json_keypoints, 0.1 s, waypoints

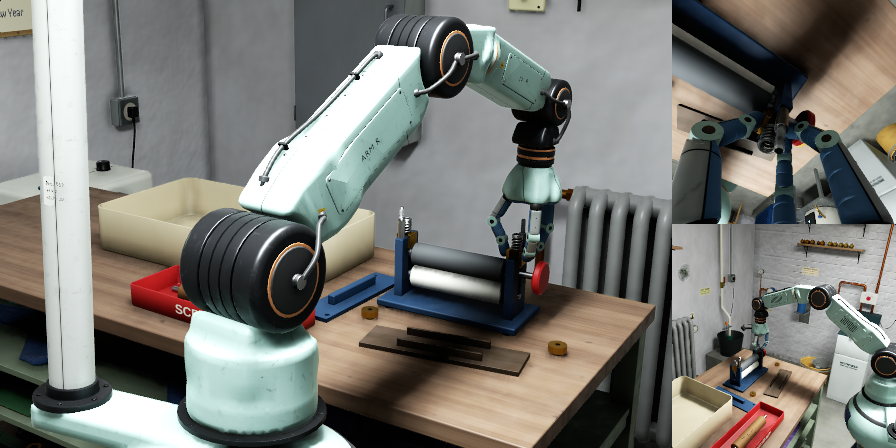R 618 -159 130, -3 3 -100, -10 -99 -3, 15, tips 0 -34 147, 5 4 146, -6 4 146. Base. Camera -835 -469 638, 87 39 -30, 41 -91 0
{"arm": {"points": [621.3, -163.1, 249.8, 619.5, -141.9, 130.4, 616.0, -177.1, 129.5], "thumb": [0.0, -33.6, 146.5], "index": [4.7, 4.2, 145.7], "middle": [-5.9, 4.1, 145.6]}, "base": [0.0, 0.0, 0.000]}

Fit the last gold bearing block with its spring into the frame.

{"arm": {"points": [621.2, -163.1, 244.9, 619.5, -141.8, 125.5, 616.0, -177.0, 124.5], "thumb": [0.0, -14.6, 139.7], "index": [-13.6, -8.1, 131.1], "middle": [13.8, -7.6, 131.3]}, "base": [0.0, 0.1, 0.000]}
